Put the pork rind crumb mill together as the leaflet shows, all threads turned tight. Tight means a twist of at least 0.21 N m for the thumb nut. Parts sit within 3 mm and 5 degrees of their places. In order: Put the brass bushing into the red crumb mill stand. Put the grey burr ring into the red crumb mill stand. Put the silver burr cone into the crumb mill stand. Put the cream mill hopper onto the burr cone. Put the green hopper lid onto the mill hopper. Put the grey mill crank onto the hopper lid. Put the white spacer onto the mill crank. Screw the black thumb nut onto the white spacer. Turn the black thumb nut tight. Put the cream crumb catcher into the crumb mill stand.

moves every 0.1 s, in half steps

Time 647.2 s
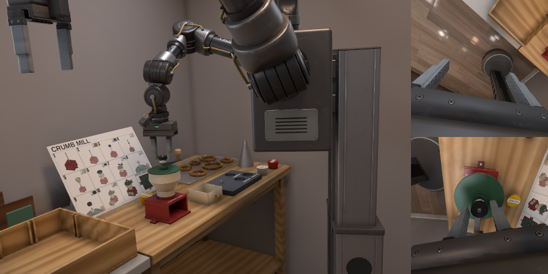C511 R460582577500600501402500519041e487478621 L433501424500600500520500598110e493435405

R500500500498402500500
R500498500500446500500
hold
hold
hold
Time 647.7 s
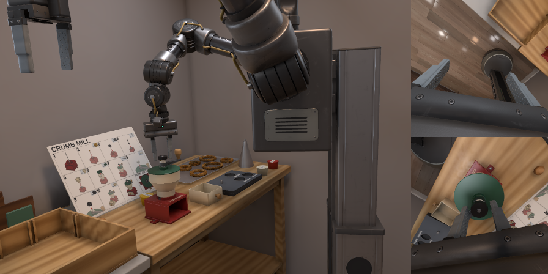C511 R460582577500600500403500474041e487477620 L433501424500600500520500598110e493435405

R500500502500500500460
hold
hold
hold
hold
hold
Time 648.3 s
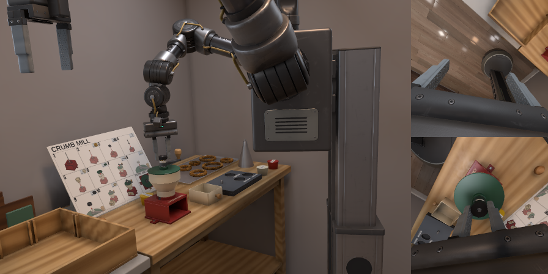C511 R460582577500600500403500474030e487478620 L433501424500600500520500598110e493435405

R500500500500526500500
R500500500500568500500
R500500498500604500500e499510506
R500500498500618500500
R500500498500620500500
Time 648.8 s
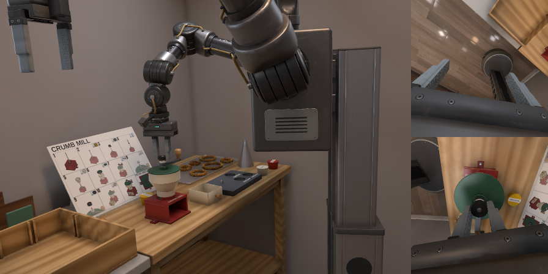C511 R461582577500600500409500541030e487479621 L433500424500600500520500598110e493435405

R500500498500622500500e499514506
R500500498500622500500
R498500500500622500500
R498500500500622500500e499514504
R498500500500622500500
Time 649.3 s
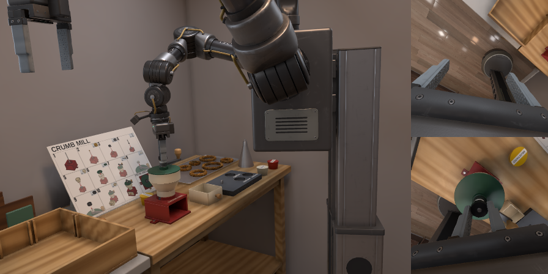C511 R461582577500600500488500599030e487483624 L433500424500600500520500598110e493435405

R498500500500622500500
R498500500500622500500
R498500500500620500500e500506502
R499500502502622500500
R499500502502622500500
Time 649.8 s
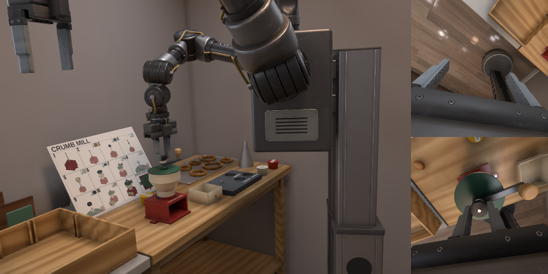C511 R461582576500600500579500562030e487486625 L433501424500600500520500598110e493435405

R499500502500622500500
R499498502502620500500
R499498502502620500500e499510502
R499498504502622500500
R501498504502622500500e499490496
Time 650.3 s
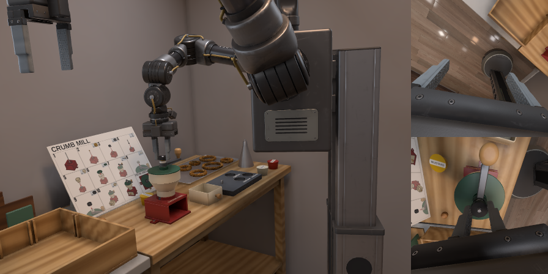C511 R460582576500600500594500465030e487490626 L433501424500600500520500598110e493435405

R501498504502622500500e498486492
R501498504500620500500
R501498504500624500500e500506500
R500498502500624500500
R502498501500600500500
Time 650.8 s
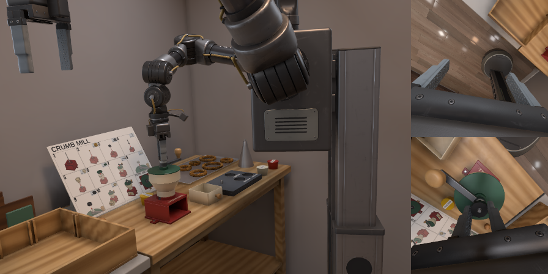C511 R460582577500600500521500402030e487489626 L433501424500600500520500598110e493435405

R500498502500556500500
hold
hold
hold
R500498502500504500510
hold
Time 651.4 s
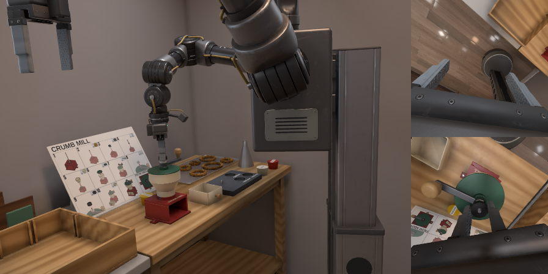C511 R461582577500600500507500400030e487490627 L433501424500600500520500598110e493435405

hold
hold
R500500498500496500500
R500500498500466500500
R500500498500434500500e499488494
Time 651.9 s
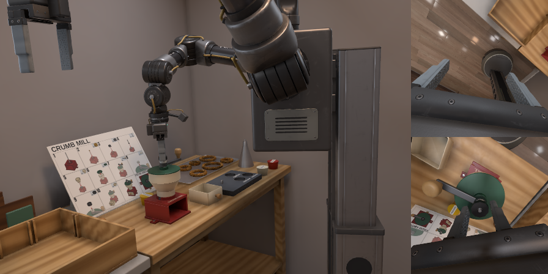C511 R460582577500600500513500401040e487490627 L433501424500600500520500598110e493435405

R502500500500412500500
R502500501500412500500
R502500500500442500500
hold
hold
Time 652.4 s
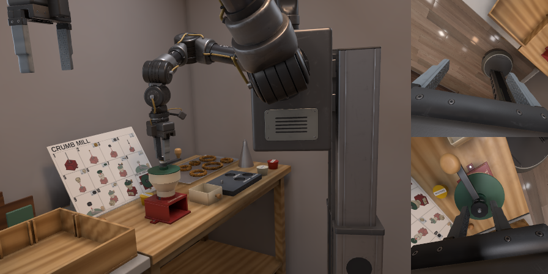C511 R461582577500600500563500422040e487488626 L433501424500600500520500598110e493435405

R500500502500500500500
R500500500500500500460
hold
R500500500
hold
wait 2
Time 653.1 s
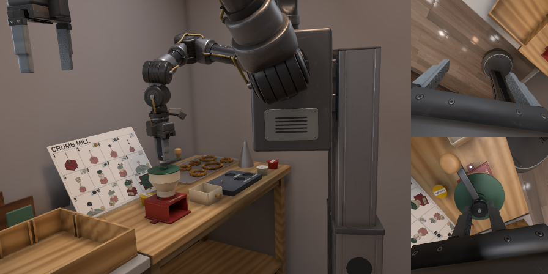C511 R461582577500600500563500422030e487488626 L433501424500600500520500598110e493435405

R500500502500518500500
R500500502500552500500
R500500500500564500500e500502498
R498500500500544500500
R498500500500516500500
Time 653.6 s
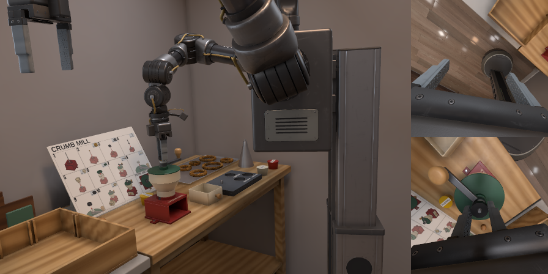C511 R461582577500600500537500407031e487489626 L433501424500600500520500598110e493435405

hold
hold
R500500500500502500510
R500500500500502500509
hold
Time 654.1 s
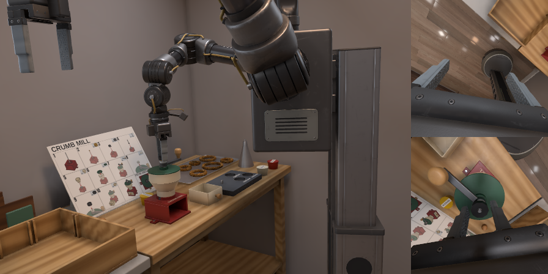C511 R461582577500600500536500407041e487489626 L433500424500600500520500598110e493435405

R500500500
R500498500
R500488500
R500476500
R500456500e510462498
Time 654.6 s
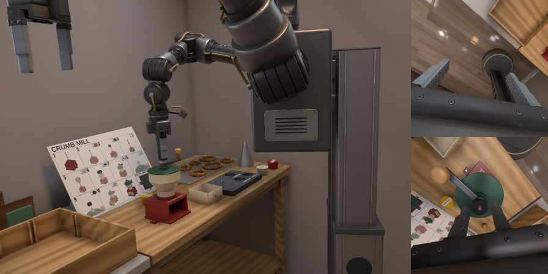C511 R460579577500600500536500407040e487488626 L433501424500600500520500598110e493435405

R500442500e515440492
R500446500e514442490
R502462500
R502480500
hold
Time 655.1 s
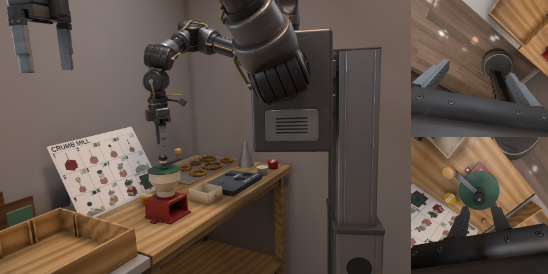C511 R461569577500600500536500407040e490477625 L433501424500600500520500598110e493435405

hold
hold
hold
B497500498
B488500492
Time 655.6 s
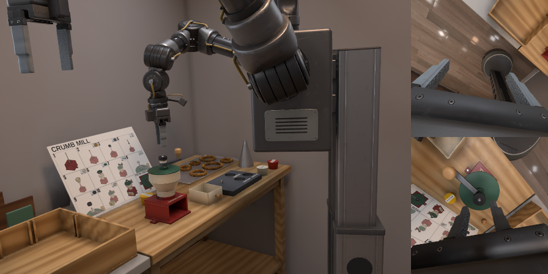C511 R461570577500600500536500407040e491477625 L433501425500600500520500598110e493435405

B475500484
B461501475
R513494501 L515492501 B450501468
B441502463
L508496500 B436502461
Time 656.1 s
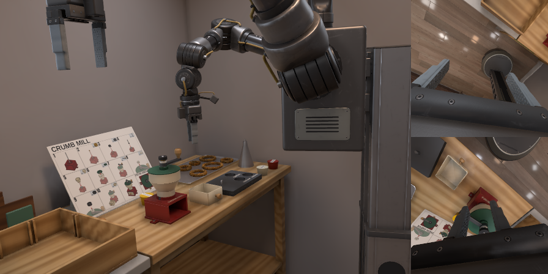C511 R492569582500600500526500403040e522477627 L448500433500600500530500595110e504435408

R500500500 B434503458
B435502460
B439502462
B447502468
B458501473
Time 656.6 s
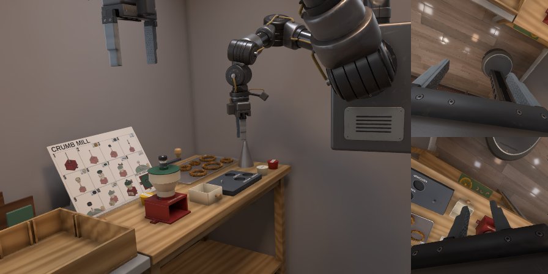C511 R533569583500600500512500401040e569477624 L470500442500600500543500590110e521435409

B470501483
R490504500 L490506500 B484500491
hold
hold
R496502501
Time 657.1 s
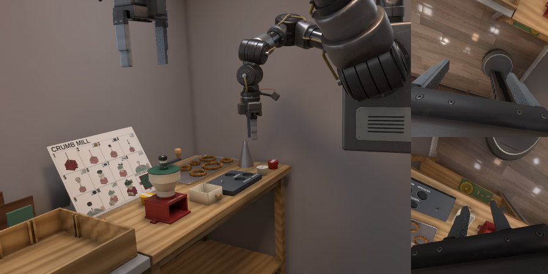C511 R539570582500600500510500401040e581477621 L472501443500600500545500589110e526435408

hold
hold
L506496499
hold
hold
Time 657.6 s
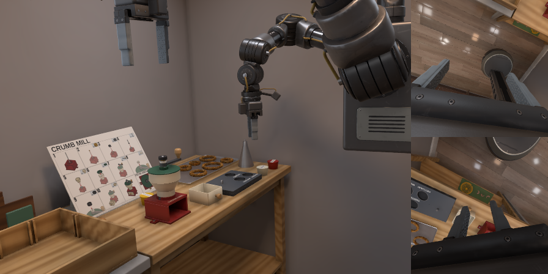C511 R540570582500600500510500401040e581477621 L473500442500600500545500589110e526435409

hold
hold
R502500500500498500500
R500504500501492498500
R495512503503480495500
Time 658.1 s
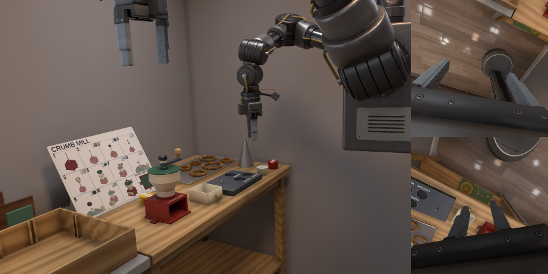C511 R540570583501600500514500401040e581478621 L473500443500600500545500589110e526435409

R489526507505462488500
R486536510509448486500
R484542510510436481500
R482542512510432481500e444512447
R480544513512430481500e443512442
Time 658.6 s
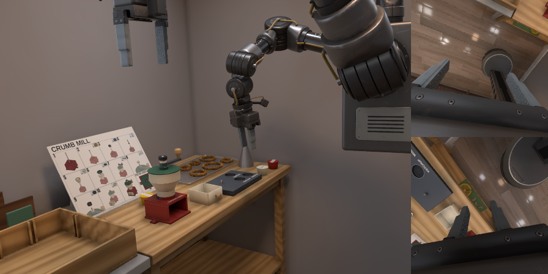C511 R536579585512599511558502419040e570481612 L473500443500600500545500589110e526435409

R479544515514430482500e447514441
R479544515517428486500e452518444
R477542516518428490500e456518445
R475542516520428491500e461518448
R473542517521430493500e463520447
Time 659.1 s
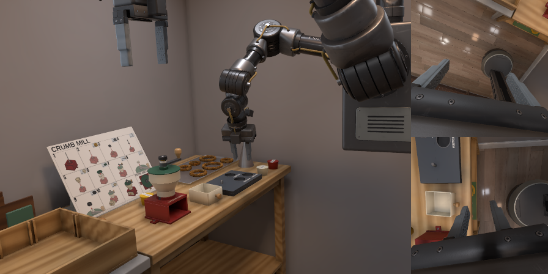C511 R530590589510594533594502467040e559485598 L473501443500600500545500589110e526435409

R473544515521430495500
R472542513522430497500
R470544513523430501500e481544482
R468542514521430503500e489548496
R470544511520428508500e497558515
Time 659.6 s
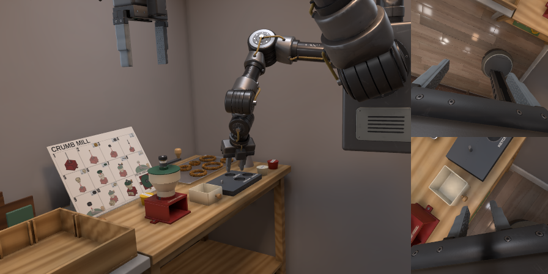C511 R522601592486586549597501525040e553493591 L473501442500600500545500589110e526435409

R467542510521428509500e507560529
R469544507519430512500e520574551
R467544508517434512500e532580566
R469548509515442511500e542580572
R472550513512456509500e543574562
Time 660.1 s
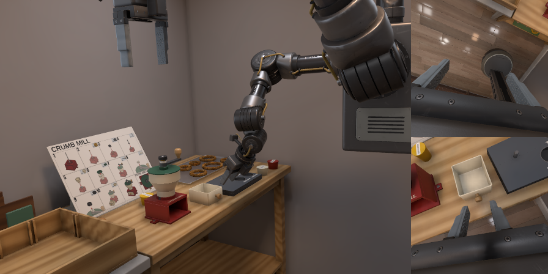C511 R514612594453577544569500572040e557511602 L473501443500600500545500589110e526435409

R476540512508474506500e533554546
R484530512503488505500e525538527
R493516504
hold
R500500500
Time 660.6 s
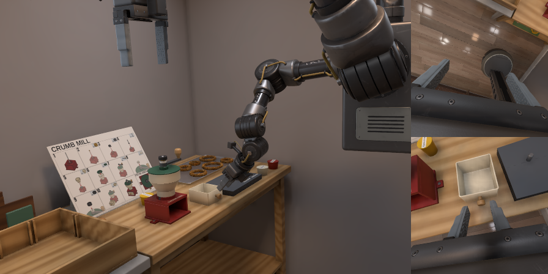C511 R512617595448574542563500578040e562519608 L473501442500600500545500589110e526435409

hold
hold
R497512503e506514509
R491526506e517538512
R485544514e527558520
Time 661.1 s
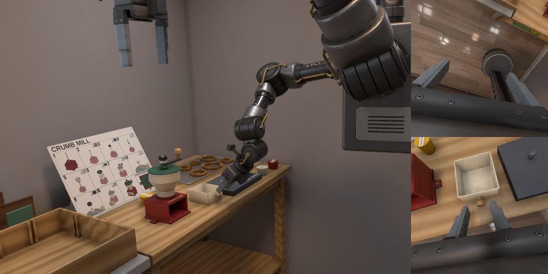C511 R510620596448574542563500578040e564522610 L473501442500600500545500589110e526435409

R480552519e524556513
R480554521e520550508
R481548517500500500500e515542503
R486534511e511530502
R493520504
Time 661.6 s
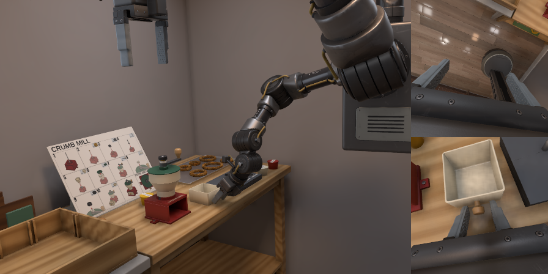C511 R506632600448574542563500577040e568534611 L473501443500600500545500589110e526435409

R498508500
hold
hold
R500498500498500500460
hold
hold
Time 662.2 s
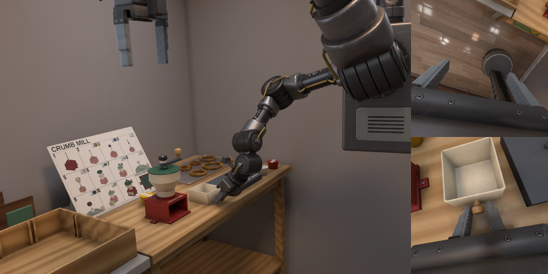C511 R506632601448574542563500578021e568534611 L473500443500600500545500589110e526435409

R500500500
hold
R500492500
R499482496
R495464479
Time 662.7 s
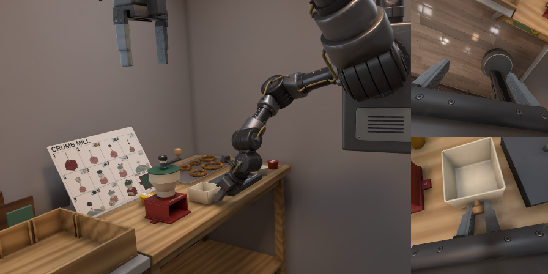C511 R506630600448575542563501577019e568533612 L473501443500600500545500589110e526435409

R496452458502498500500
R499450428
R508462406500496500500
R521484390500496500500
R531504388500496500500e462538425
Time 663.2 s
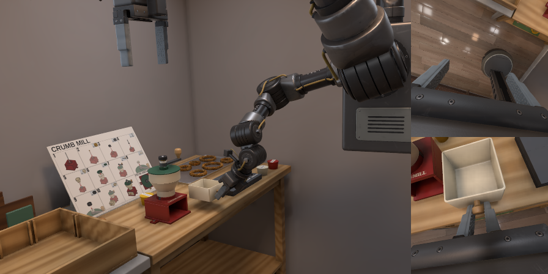C511 R508622580447575540561501579019e563534605 L473501443500600500545500589110e526435409

R525518389500496500500e460540411
R505522392500496500500e453522398
R474524397502496500500e454514394
R447524406502496500500
R437520426500496500500
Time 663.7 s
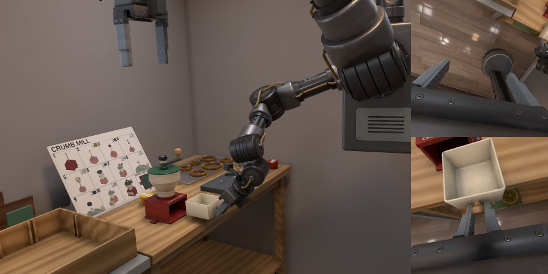C511 R504627555446575539559500581019e553540581 L473501442500600500545500589110e526435409

R441514450500496500500
R458508477
R474504494
R489500505
hold
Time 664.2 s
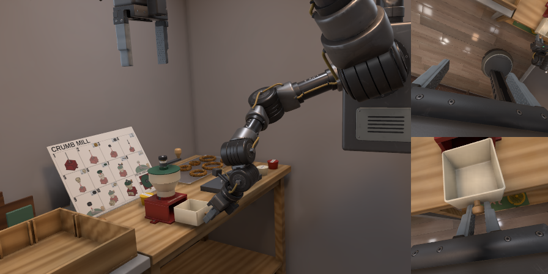C511 R496629551446575538557500582019e551540573 L473500443500600500545500589110e526435409

hold
hold
R502500500500500502500
R500498502500498502500
R499500504500494500500
R496498511500490500500
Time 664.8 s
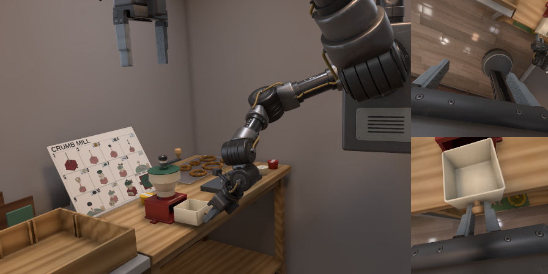C511 R496629551445575537555500583019e551540574 L473501442500600500545500589110e526435409

R493500514500486500500
R492498516498484500500
R493502512
R494506510500494500500
R492506508
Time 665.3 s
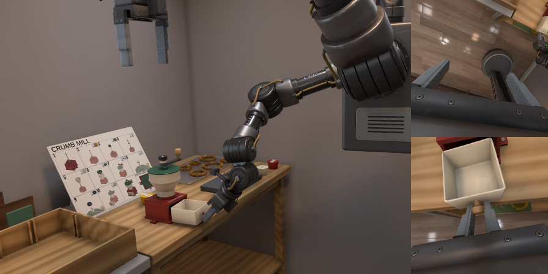C511 R494630555442575532548500588019e552537580 L473500443500600500545500589110e526435409

R492504508500500500500
R494500510500504498500
R498500509500506498500
R492500502500510500500
R486500495500514500500
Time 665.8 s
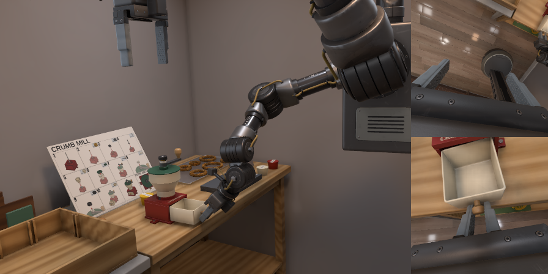C511 R492630556443575534552500585019e552537579 L473500443500600500545500589110e526435409

R479500497500514500500
R474500504500510502500
R463500517
R453498528
R443498538500498502500
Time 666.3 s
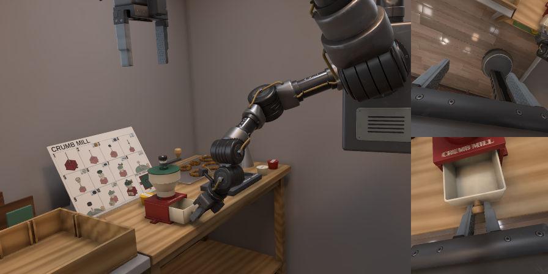C511 R484630559446575538557500582019e551539574 L473500443500600500545500589110e526435409

R440498541
R445498538
R454498531500500502500
R468500520
R478500511
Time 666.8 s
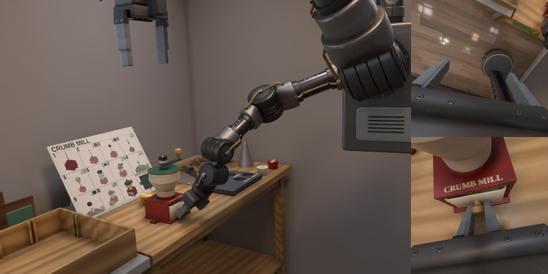C511 R473630567445574538557500582019e550539572 L473500443500600500545500589110e526435409

R489500505
hold
hold
hold
hold
R490500502
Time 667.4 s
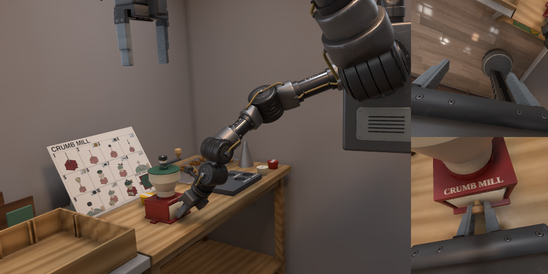C511 R473630568445574538557500582019e550539572 L473500443500600500545500589110e526435409

R488500503
hold
hold
hold
R488500503500500500511
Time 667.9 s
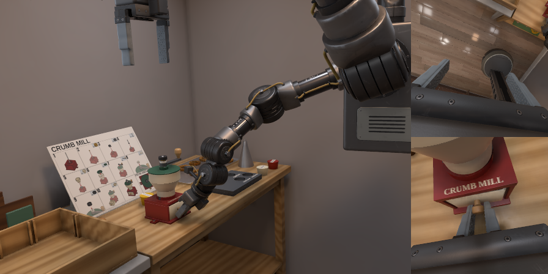C511 R473630568445574538557500582019e550539572 L473500443500600500545500589110e526435409

hold
hold
hold
hold
hold
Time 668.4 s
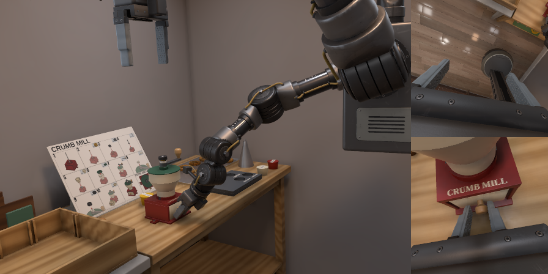C511 R472630567445575538557500582030e550539571 L473500442500600500545500589110e526435409

R499498504
R504492501
R517480492
R530466480
R544452469
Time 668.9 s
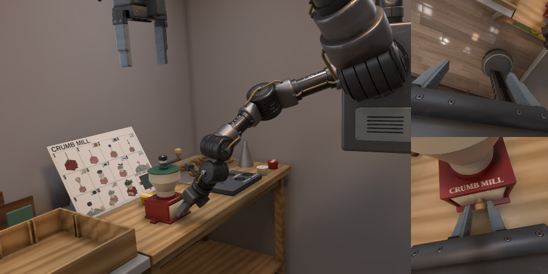C511 R474627566445574538557500582030e550536574 L472501443500600500545500589110e526435409

R551436465
R557424462
R555418462
R548426468
R533444476
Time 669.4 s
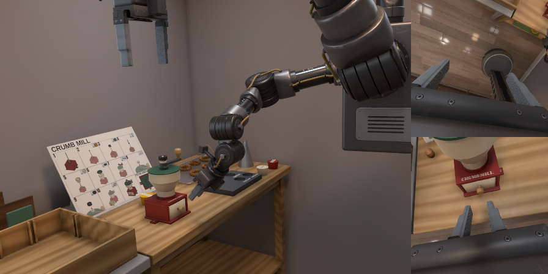C511 R487609557444574537556501583030e549527580 L473501443500600500545500589110e526435409

R520468487
R509486494
R504496499
hold
hold
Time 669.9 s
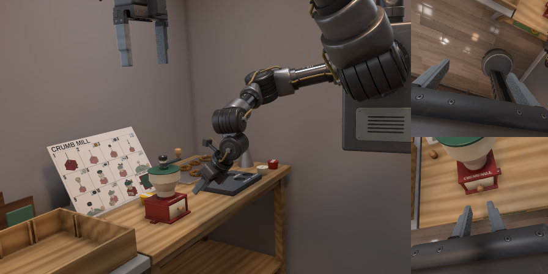C511 R490605555445574538557500582030e549525579 L473501443500600500545500589110e526435409

hold
hold
hold
hold
hold
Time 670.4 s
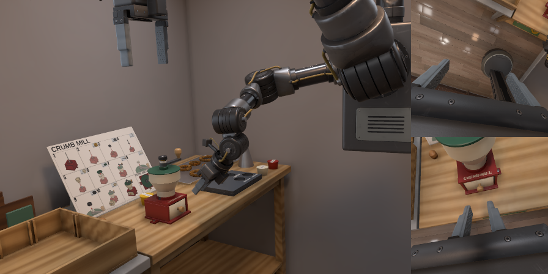C511 R490605555445574538557500582030e549525579 L473501443500600500545500589110e526435409

hold
hold
hold
hold
hold
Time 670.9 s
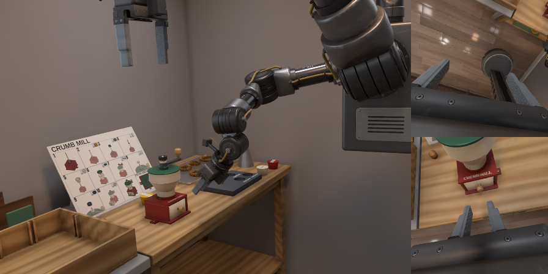C511 R490605555445574538557500582030e549525579 L473501443500600500545500589110e526435409

done
